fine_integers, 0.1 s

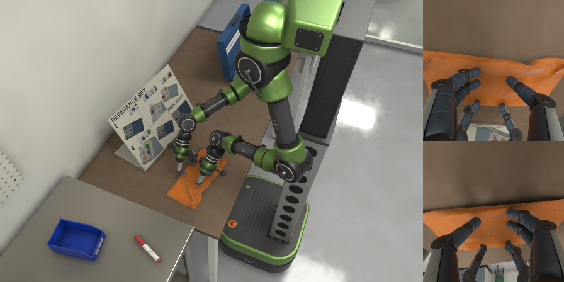R 354 222 32, -18 3 -98, -16 -99 0, 44, tips 0 -31 145, 12 30 146, -12 30 146. L 268 238 32, 18 -3 -98, 16 99 0, 44, tips 0 31 145, 12 -30 147, -12 -30 147. Base. Camera -101 998 1363, 25 -57 -78, -92 -39 -1
35410,22162,3223,-31054,2543,2868,4386,0,-3088,14535,1152,3012,14637,-1151,3002,14627,26782,23773,3243,2441,29506,-222,4361,0,3090,14541,1151,-2983,14677,-1151,-2980,14658,0,0,0

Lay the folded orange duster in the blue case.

35409,22201,1551,-31074,2542,2742,4389,0,-3095,14530,1152,3023,14631,-1151,3012,14621,26808,23723,1579,2524,29544,-201,4343,0,3078,14536,1151,-2993,14670,-1152,-2990,14652,2,7,-1
